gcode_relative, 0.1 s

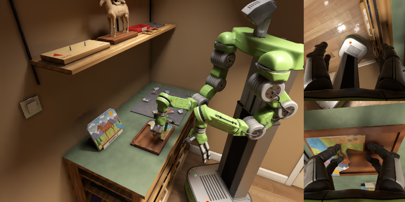R 501 -58 860, 4 -4 -100, 62 78 0, 65, tips 19 -41 146, 18 40 146, -18 39 146, -18 -39 147. L 356 181 908, 0 0 -100, 49 -87 0, 126, tips 18 74 147, 18 -74 147, -18 -74 147, -18 74 147. Base. Camera 729 864 1680, -15 -84 -52, -98 17 1

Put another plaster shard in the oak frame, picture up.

T1 G91 G1 X-0.7 Y-11.9 Z5.4 A0.0 B0.0 C1.8 S64.9
